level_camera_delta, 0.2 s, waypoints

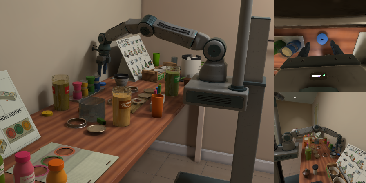R -212 492 2085, -10 99 3, 31 0 95, 72. Base. Camera 569, 1 28 96, 100 -3 0

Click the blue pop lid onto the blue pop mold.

R502533509500506502500 B500500500
